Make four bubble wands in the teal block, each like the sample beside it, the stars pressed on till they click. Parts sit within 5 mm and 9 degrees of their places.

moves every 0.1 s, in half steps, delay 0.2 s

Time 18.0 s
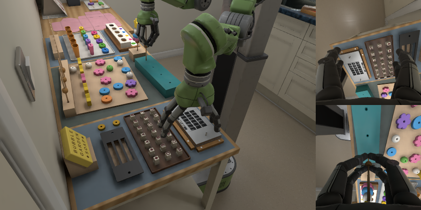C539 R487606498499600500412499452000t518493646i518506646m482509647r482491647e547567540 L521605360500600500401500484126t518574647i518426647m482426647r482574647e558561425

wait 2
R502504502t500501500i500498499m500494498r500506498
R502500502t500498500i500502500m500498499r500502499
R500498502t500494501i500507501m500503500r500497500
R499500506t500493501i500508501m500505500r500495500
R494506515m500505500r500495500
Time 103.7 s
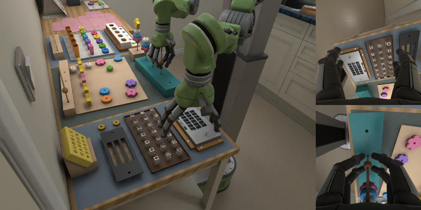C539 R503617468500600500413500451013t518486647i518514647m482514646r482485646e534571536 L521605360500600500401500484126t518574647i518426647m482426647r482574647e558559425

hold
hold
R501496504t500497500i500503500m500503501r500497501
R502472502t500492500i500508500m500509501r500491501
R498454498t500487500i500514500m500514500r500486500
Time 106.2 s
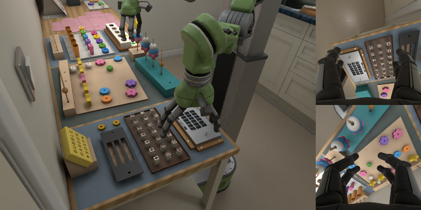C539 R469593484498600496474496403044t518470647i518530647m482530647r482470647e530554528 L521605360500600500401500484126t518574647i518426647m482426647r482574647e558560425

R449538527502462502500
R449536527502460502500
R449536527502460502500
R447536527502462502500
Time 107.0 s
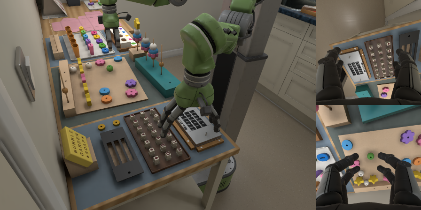C539 R446609496501600498531498405044t518470647i518530647m482530647r482470647e517557524 L521605360500600500401500484126t518574647i518426647m482426647r482574647e558560425

R449538527502462502500
R451538527502462502500
R454536525500462502500
R465528519500472502500
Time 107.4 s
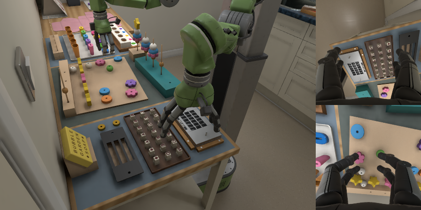C539 R434618501501600499557499418044t518470647i518530647m482530647r482470647e508558522 L521605360500600500401500484126t518574647i518426647m482426647r482574647e558560425

R478518515500482502500
R491508507500490502500
hold
R502498500
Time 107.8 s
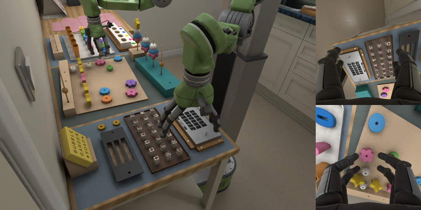C539 R426624505501600499573499432044t518470647i518530647m482530647r482470647e501558522 L521605360500600500401500484126t518574647i518426647m482426647r482574647e558560425

hold
R500500500
R500514500502500502500
R502530502
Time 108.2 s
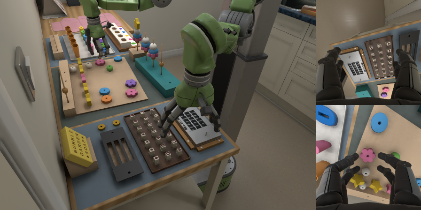C539 R426625505501600499574499433044t518470647i518530647m482530647r482470647e501558522 L521605360500600500401500484126t518574647i518426647m482426647r482574647e558560425

R504540503
R502538502
R502532500
R502522500
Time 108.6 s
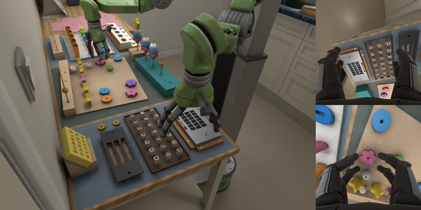C539 R425630506500600500574500433044t518470647i518530647m482530647r482470647e501560522 L521605360500600500401500484126t518574647i518426647m482426647r482574647e558560425

R504512501
hold
hold
hold
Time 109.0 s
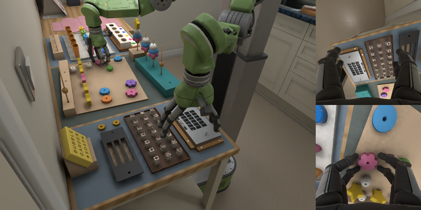C539 R425635506500600500574500433044t518470647i518530647m482530647r482470647e500562522 L521605360500600500401500484126t518574647i518426647m482426647r482574647e558560425

R502502502t500503500i500497500m500497500r500503500
Rt500506500i500495500m500494500r500505500
R502502502i500495500r500505500
Rt500506500i500495500m500494500r500505500
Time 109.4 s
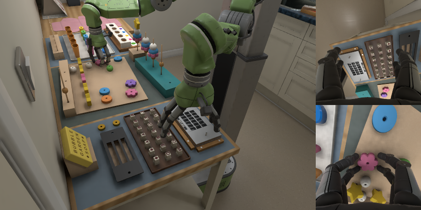C539 R426636506500600500574500433041t518472647i518529647m482529647r482471647e501562522 L521605360500600500401500484126t518574647i518426647m482426647r482574647e558560425

Rt500506500i500495500m500494500r500505500
Rt500506500i500495500m500498500r500505500
Rt500503499i500496499m500495499r500504499
R502496502t500506498i500491497m500490497r500509497
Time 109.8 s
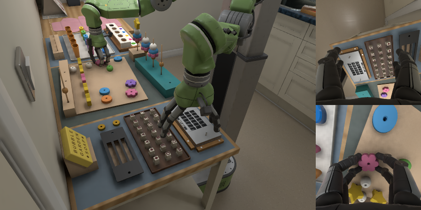C539 R426636506500600500574500433030t518478647i518524647m482524647r482476647e501562522 L521605360500600500401500484126t518574647i518426647m482426647r482574647e558560425

R502480500t500507497i500488496m500487496r500510496
R506460499500502500500i500489497m500488496
R519450493500514500500i500490497
R535452485500526500500m500489497
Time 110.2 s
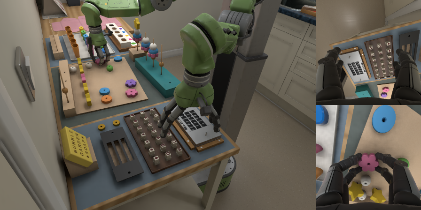C539 R426633506500600500574500433028t518479647i518523647m482523647r482477646e501562522 L521605360500600500401500484126t518574647i518426647m482426647r482574647e558560425

R548454479498532500500
R554456476496536499500
R556456476496538497500
R556456476496540497500
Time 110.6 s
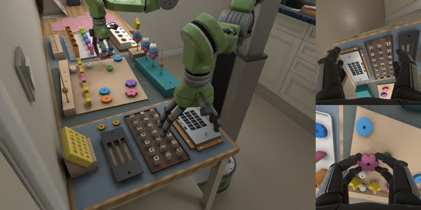C539 R433623502499600499560500420028t518479647i518523646m482523647r482477646e507561523 L521605360500600500401500484126t518574647i518426647m482426647r482574647e558560425

R556456476496540497500
R556458476496540497500
R556458474496540497500
R558456474496538499500
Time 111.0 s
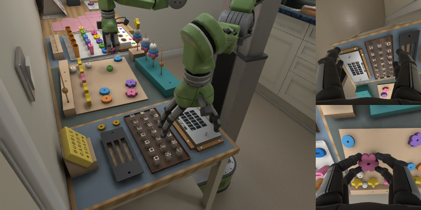C539 R445614497499600497535497406028t518479647i518523646m482523647r482477646e517560524 L521605360500600500401500484126t518574647i518426647m482426647r482574647e558560425

R558456476496538497500
R558456476496540497500e532486513
R556456476496540497500e530486513
R556458476496540497500e528488514
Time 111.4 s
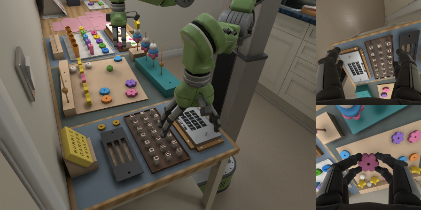C539 R457604491498600495506495400028t518479647i518523646m482523647r482477646e526559526 L521605360500600500401500484126t518574647i518426647m482426647r482574647e558560425

R556458474496538497500
R556458474496538497500
R556456476496540499500
R558456476496540499500
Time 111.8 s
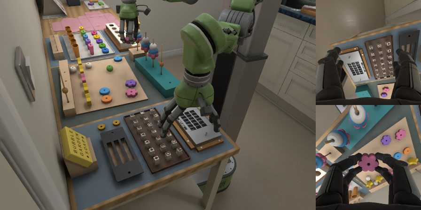C539 R469595485497600493478492403028t518479647i518523646m482523647r482477646e532556529 L521605360500600500401500484126t518574647i518426647m482426647r482574647e558559425

R558458476496538497500
R556462476496538497500
R556470474496538497500
R558480474498538498500
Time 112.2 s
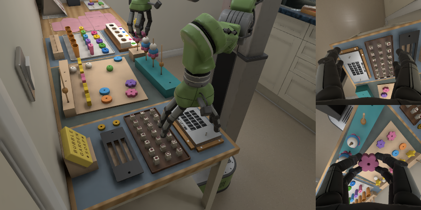C539 R481586480495599491450490414028t518479647i518523646m482523647r482477646e536555533 L521605360500600500401500484126t518574647i518426647m482426647r482574647e558559425

R556492476503538494500
R554504476505538491500
R554516476508536489500
R550524475510534489500
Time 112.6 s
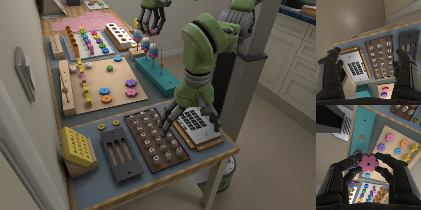C539 R493583474495600494428492431028t518479647i518523646m482523647r482477646e536554536 L521605360500600500401500484126t518574647i518426647m482426647r482574647e558559425

R541522482507526491500
R528516488503518494500
R515508496501510496500
hold
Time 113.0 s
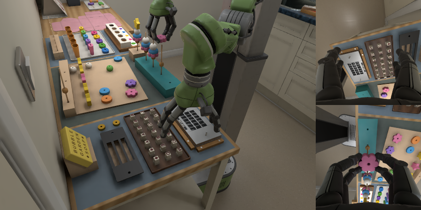C539 R502587470500600500414500449028t518479647i518523646m482523647r482477646e533552534 L521605360500600500401500484126t518574647i518426647m482426647r482574647e558559425

hold
R502504500498498502500
R502510498
R502514500500498502500
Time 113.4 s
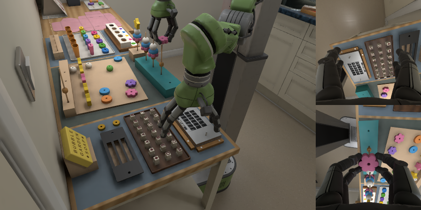C539 R504588469502600500413502451028t518479647i518523646m482523647r482477646e533553534 L521605360500600500401500484126t518574647i518426647m482426647r482574647e558559425

R502516502
R502524502
R502534502
R500546502
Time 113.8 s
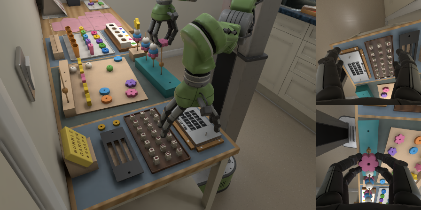C539 R504592469500600500413500450028t518479647i518523646m482523647r482477646e533556534 L521605360500600500401500484126t518574647i518426647m482426647r482574647e558559425

R500558500e503538507
R500564502
R502560502
R502544502
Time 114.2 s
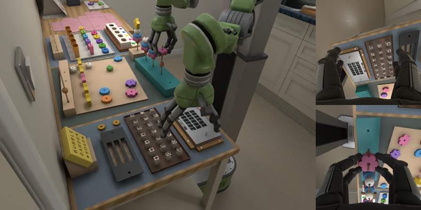C539 R504603469501600500413501450028t518479647i518523646m482523647r482477646e533563535 L521605360500600500401500484126t518574647i518426647m482426647r482574647e558559425

R502530502
R502514502
hold
hold
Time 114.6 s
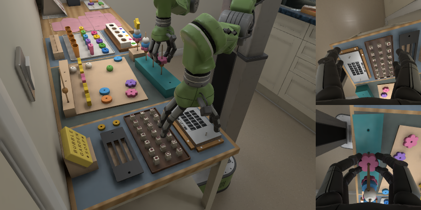C539 R504612469500600500413501450028t518479647i518523646m482523647r482477646e534569536 L521605360500600500401500484126t518574647i518426647m482426647r482574647e558560425

Rt500503499i500495499m500495499r500504499
Rt500501500i500499500m500499500r500501500
R502496502t500499500i500501500m500501500r500499500
Rt500499500i500502500m500502500r500499500
R502496500t500498500i500502500m500502500r500498500
R500494500t500497500i500503500m500502500r500497500
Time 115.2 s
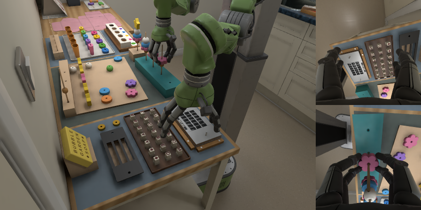C539 R504611469500600500413500450032t518477647i518525647m482524647r482476647e534569536 L521605360500600500401500484126t518574647i518426647m482426647r482574647e558560425

R500476502t500491500i500508500m500507500r500492500
R501454504498500502500t500490500i500509500m500509500r500491500
R502426502495500503500
R502408502495500503500
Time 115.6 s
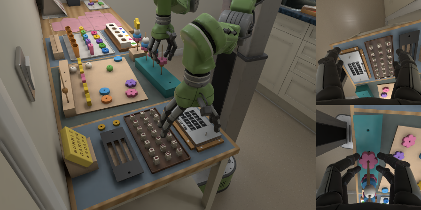C539 R504608469500600500413500450044t518470647i518530647m482529647r482470647e534568536 L521605360500600500401500484126t518574647i518426647m482426647r482574647e558560425

R500412502496500501500
R494430499
R481456493500502500500
R464480486502504500500
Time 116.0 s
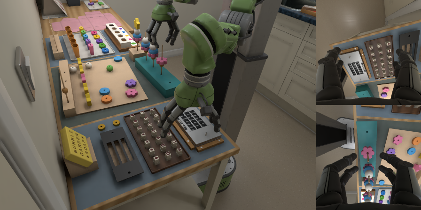C539 R503590469498600496413497450053t518466647i518535647m482534647r482466647e534559536 L521605360500600500401500484126t518574647i518426647m482426647r482574647e558560425

R441506477502508498500
R422524468502510498500
R412542465502510500500e460516441 Le500498500
R412556465500510502500
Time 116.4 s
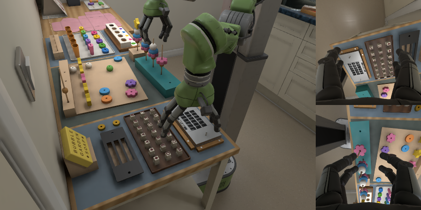C539 R494588465500600498411499454053t518465647i518535647m482534647r482465647e531554529 L521605360500600500401500484126t518574647i518426647m482426647r482574647e558560425

R414564465500512502500
R414566465500512502500
R414566465498510502500
R414566465498510502500
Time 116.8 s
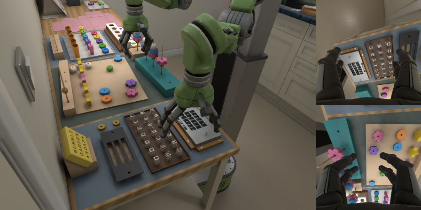C539 R475600457500600500408500461053t518465647i518535647m482535647r482465647e522559517 L521605360500600500401500484126t518574647i518426647m482426647r482574647e558559425

R416564465500512502500
R416564465500512502500
R422560468498510502500e447494460
R433550472498508502500
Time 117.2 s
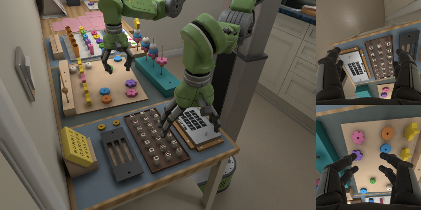C539 R457614449501600501405501469053t518465647i518535647m482535647r482465647e510565506 L521605360500600500401500484126t518574647i518426647m482426647r482574647e558559425

R454536481498506502500
R473522490498504502500
R488510496
hold
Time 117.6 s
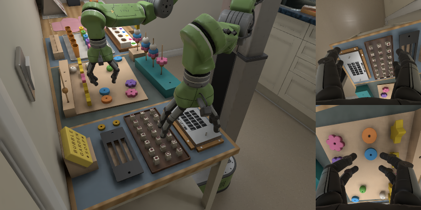C539 R444623444501600501403502474053t518465647i518535647m482535647r482465647e499562498 L521605360500600500401500484126t518574647i518426647m482426647r482574647e558559425

R502498502498500502500
hold
R502502502t500503500i500497500m500496500r500503500
R502516502t500505500i500495500m500495500r500505500
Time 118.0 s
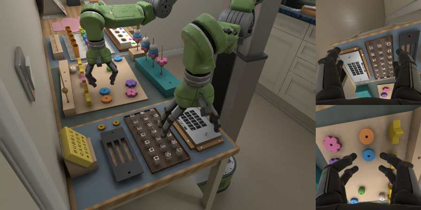C539 R443624443501600500403500474053t518465647i518535647m482535647r482465647e498562497 L521605360500600500401500484126t518574647i518426647m482426647r482574647e558559425

R502530502500500502500i500495500r500505500
R502540502t500504499i500494499m500494499r500505499
R504540503t500501500i500498500m500499500r500502500
R502534502
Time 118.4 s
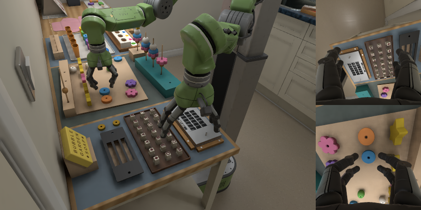C539 R443629443500600500403500474044t518470647i518531647m482530647r482470647e498564497 L521605360500600500401500484126t518574647i518426647m482426647r482574647e558559425

R502524502m500501500
R502512502
Re503522505
hold
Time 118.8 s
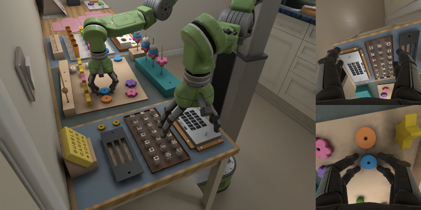C539 R443635443500600500403500475043t518471647i518529647m482529647r482471647e498565497 L521605360500600500401500484126t518574647i518426647m482426647r482574647e558559425

Re501516504
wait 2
Rt500504500i500497500m500497500r500503500
Rt500506500i500494500m500495500r500505500
R499498504t500506500m500495500r500505500
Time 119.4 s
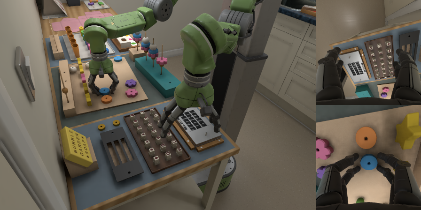C539 R443636443500600500403500474043t518471647i518529647m482529647r482471647e499566497 L521605360500600500401500484126t518574647i518426647m482426647r482574647e558559425

Rt500506500i500494500m500495500r500505500
Rt500506500i500494500m500495500r500505500
R502498502t500506500i500494500m500495500r500505500
Rt500502499i500498499m500498499r500501499
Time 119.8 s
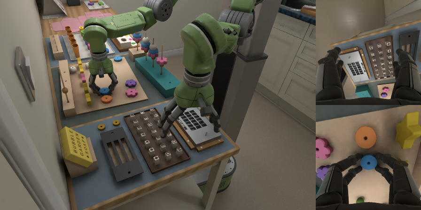C539 R443636444500600500403500474029t518478647i518523647m482524647r482476647e498566497 L521605360500600500401500484126t518574647i518426647m482426647r482574647e558559425

Rt500507497i500489496m500490497r500510497
Rt500513494i500481492m500481492r500518493
R502496502t500517493i500476490m500476490r500524490
R504478503i500478491r500522491
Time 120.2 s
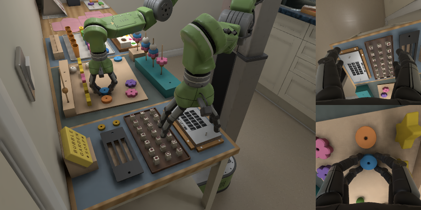C539 R443635443500600500403500474024t518481647i518521647m482522647r482478646e499566497 L521605360500600500401500484126t518574647i518426647m482426647r482574647e558559425

R507458505500498500500t499515494m500479492
R521446511500496500500t499510496i500486495m500486495r500514495
R538442518500494500500t499511496i500485495m500485495r500515495
R559436527500494500500t499513496i500482494m500482494r500517494
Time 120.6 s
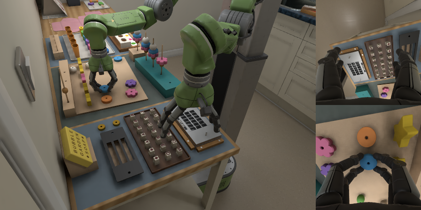C539 R444631444500600500403500474020t519482646i518519646m482519646r482481645e499566498 L521605360500600500401500484126t518574647i518426647m482426647r482574647e558559425

R574428533500492500500t499514494i500480492m500480492r500520492
R580424536500490500500t499515494i500478491m500478491r500521492
R581424536500488500500
R581424536500490500500
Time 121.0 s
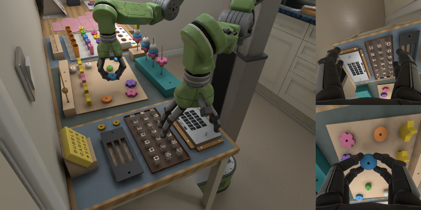C539 R455618449499600499405498469021t519482646i518519646m482520646r482481646e508567505 L521605360500600500401500484126t518574647i518426647m482426647r482574647e558559425

R582424535500490498500
R580424534500490498500
R581426536502490498500
R587436539502488498500
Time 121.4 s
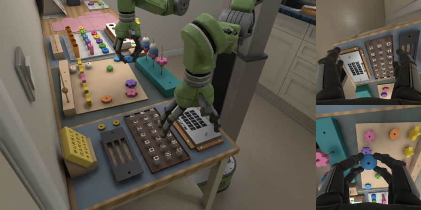C539 R472601456498600498408497462020t519483646i518519646m482520646r482481646e519564514 L521605360500600500401500484126t518574647i518426647m482426647r482574647e558559425

R593450542502488498500
R591472540502490498500
R581494536505492497500
R561504527505494495500
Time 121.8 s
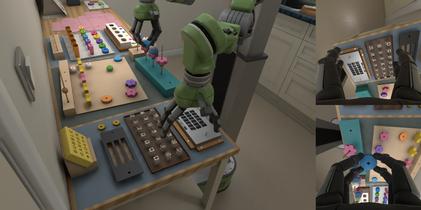C539 R490588463498600497411497455020t519483646i518519646m482520646r482481646e529555525 L521605360500600500401500484126t518574647i518426647m482426647r482574647e558559425

R538506518503496496500
R517506509502498498500t499512495i501482493m501482493r501517494
Rt499510496i501486495m501485495r501514495
Ri501485495m501485495r501514495
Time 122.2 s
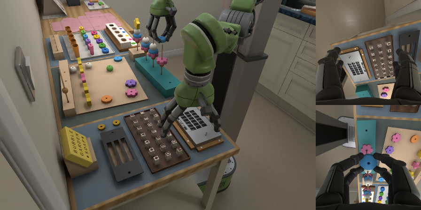C539 R503587469499600499413499451020t519483646i518519646m482520646r482481646e533553534 L521605360500600500401500484126t518574647i518426647m482426647r482574647e558559425

Ri501485495m501485495r501514495
Ri501485495m501485494r501514495
hold
R504498503
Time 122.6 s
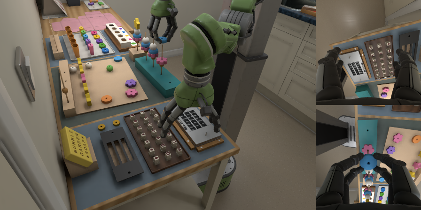C539 R503588469500600500413500450021t519482646i518519646m482520646r482481646e533553535 L521605360500600500401500484126t518574647i518426647m482426647r482574647e558559425

Ri501485495m501485495r501514495
hold
Ri501485495m501485495r501514495
Ri501485495m501485494r501514495
Ri501485495m501485494r501514495
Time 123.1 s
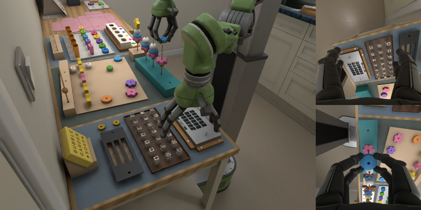C539 R503587469500600500413500450021t519482646i518519646m482520646r482481646e533553535 L521605360500600500401500484126t518574647i518426647m482426647r482574647e558559425

Ri501485495m501485494r501514495
R502504500i501485495m501485495r501514495
R502508500i502485495m502485495r502514495
R502510500i502485495m502485495r502514495
R502510500i502485494m502485494r502514495
R500514502i502485495m502485494r502514495
R500518502i502485495m502485494r502514495
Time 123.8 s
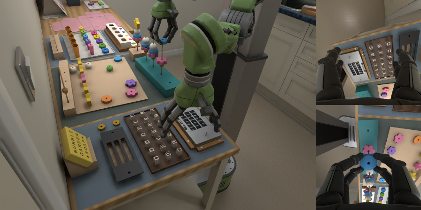C539 R504589469500600500413500450021t519482646i518519646m482520646r482481646e533554535 L521605360500600500401500484126t518574647i518426647m482426647r482574647e558559425

R502524502i502485495m502485495r502514495
R502532502t498510496i502485495m502485495r502514495
R502542502i502485495m502485495r502514495
R502550502i502485495m502485494r502514495e503532507
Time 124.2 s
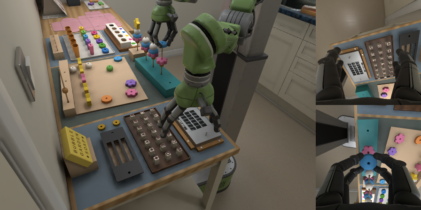C539 R504593469500600500413500450021t519482646i518519646m482520646r482481646e533558535 L521605360500600500401500484126t518574647i518426647m482426647r482574647e558559425

R502552502i502485495m502485494r502514495
R502544502i502485495m502485494r502514495
R502528500i502485495m502485494r502514495
R502516502498500500500i502485495m502485495r502514496
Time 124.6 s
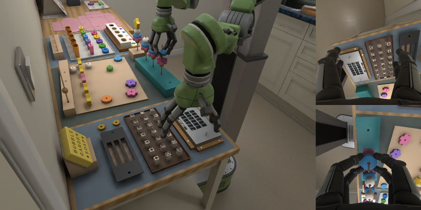C539 R504603469500600500413500450021t519482646i518519646m482520646r482481646e534565536 L521605360500600500401500484126t518574647i518426647m482426647r482574647e558560425

R502506502i502485495m502485495r502514496
Ri502485495m502485495r502514495
Ri502486495m502485495r502514495
Ri502486495m502485495r502514495
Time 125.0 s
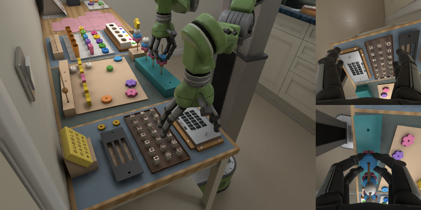C539 R504607469500600500413500450021t519482646i518519646m482520646r482480646e534568536 L521605360500600500401500484126t518574647i518426647m482426647r482574647e558560425

Rt500505498i501493498m501492498r501507498
R502496502t500499500i500499500m500499500r500500501
Ri500501500m500501500r500499500
R502496502t500499500i500501500m500502500r500499500
R502496502t500498500i500502500m500502500r500498500
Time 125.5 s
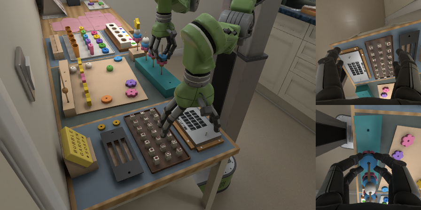C539 R504607469500600500413500450024t519480646i518520646m482521646r482479647e534568536 L521605360500600500401500484126t518574647i518426647m482426647r482574647e558560425

R500496502t500497500i500502500m500502500r500498500
R500486502t499490500i500509500m500509500r500491500
R502466502498500502500t500488500i500512500m500512500r500489500
R502442502t500491500m500509500
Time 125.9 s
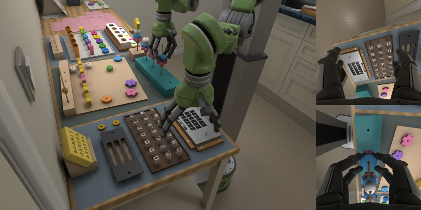C539 R504606469500600500413500450030t519477646i518523647m482524647r482477647e534567536 L521605360500600500401500484126t518574647i518426647m482426647r482574647e558560425

R502420502496500501500i500505500m500504500
R498420502496500501500
R491436503496498501500
R479460507500492502500
